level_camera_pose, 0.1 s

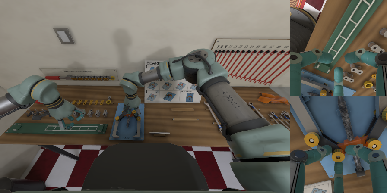R -71 517 354, 0 100 0, -66 0 75, 30, tips 0 -23 146, 20 12 146, -20 12 146. L -374 469 259, 0 100 0, -87 0 49, 24, tips 0 20 133, 17 -10 133, -17 -10 133. Base. Head 0 46. Camera 570, 0 73 69, 100 0 0
R482629338500600500434500575030t500500500i500500500m500500500 L406617315500600500413500549024t500500500i500500500m500500500 B500500500 E500500

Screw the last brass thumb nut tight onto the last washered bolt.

R482629339500600500429500570030
